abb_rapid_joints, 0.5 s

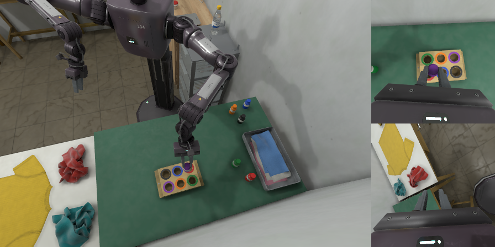R joints 139 60 -131 140 -71 -13 -111, 433 -243 207, 49 -9 -87, -87 -11 -48, 28. L joints 89 58 -89 79 -67 -21 -51, 648 415 155, 46 19 -87, 38 -93 -1, 24. Torso joints 786. Base. Camera 875 442 996, -45 -10 -89, -27 96 3
T_ROB_R: MoveAbsJ [139.3,59.6,-131.4,139.9,-71.4,-13.1,-110.9], vmax, fine, tool0;
T_ROB_R: g_MoveTo 28.4;
T_ROB_L: MoveAbsJ [88.6,57.8,-88.7,78.6,-67.0,-21.1,-51.5], vmax, fine, tool0;
T_ROB_L: g_MoveTo 23.8;
Set_torso [785.7];
Set_base [0.0,0.0,0.0];

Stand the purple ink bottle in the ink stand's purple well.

T_ROB_R: MoveAbsJ [139.4,59.6,-131.3,140.0,-71.5,-13.1,-110.9], vmax, fine, tool0;
T_ROB_L: MoveAbsJ [88.7,39.8,-89.6,55.5,-61.8,-14.3,-66.1], vmax, fine, tool0;
T_ROB_L: g_MoveTo 21.0;
Set_base [-0.1,0.2,0.0];
